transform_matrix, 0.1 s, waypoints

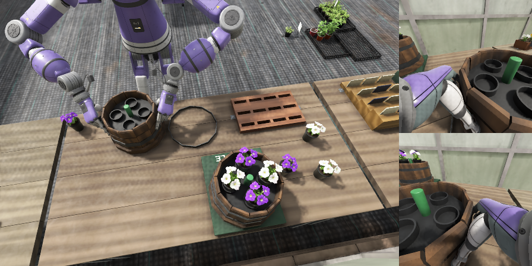R 461 -135 90, -2 51 -86, 100 4 0, 75, tips 12 -15 122, 14 107 123, 6 43 74, -10 40 66. L 452 74 92, 2 -51 -86, -100 -5 0, 74, tips 14 14 122, 14 -106 123, 6 -44 74, -10 -40 66. Base. Camera 997 259 838, -51 1 -86, 6 100 -3
right matrix: -0.033 0.999 -0.021 0.461 0.860 0.039 0.510 -0.135 0.510 -0.001 -0.860 0.090; gripper: 0.075; thumb: 0.012 -0.015 0.122; index: 0.014 0.107 0.123; middle: 0.006 0.043 0.074; ring: -0.010 0.040 0.066
left matrix: 0.043 -0.999 0.022 0.452 -0.856 -0.048 -0.514 0.074 0.515 0.004 -0.857 0.092; gripper: 0.074; thumb: 0.014 0.014 0.122; index: 0.014 -0.106 0.123; middle: 0.006 -0.044 0.074; ring: -0.010 -0.040 0.066
base: 0.000 0.000 0.000

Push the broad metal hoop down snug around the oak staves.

right matrix: -0.033 0.999 -0.022 0.460 0.858 0.040 0.513 -0.130 0.513 -0.002 -0.858 0.070; gripper: 0.061; thumb: 0.017 -0.010 0.124; index: 0.016 0.104 0.124; middle: 0.006 0.043 0.075
left matrix: 0.038 -0.999 0.021 0.453 -0.860 -0.043 -0.509 0.069 0.509 0.001 -0.861 0.071; gripper: 0.061; thumb: 0.016 0.011 0.124; index: 0.017 -0.105 0.124
